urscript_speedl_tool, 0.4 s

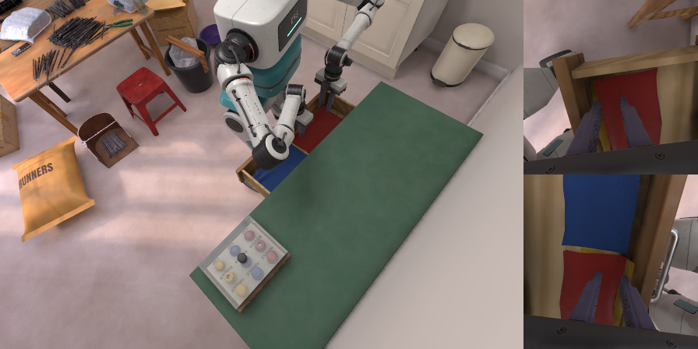R 64 978 697, 6 100 7, -72 0 70, 31. L 192 978 829, -8 99 -7, 72 1 -70, 31. Base. Camera 1702, -9 89 45, 100 10 0

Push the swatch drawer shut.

speedl(in_tool([-0.002, 0.001, -0.031, 0.00, 0.00, 0.00]), a=5) # right
rq_move(193) # right
speedl(in_tool([-0.003, -0.001, -0.031, 0.00, 0.00, 0.00]), a=5) # left
rq_move(193) # left
set_base([0.000, 0.000, 0.000])
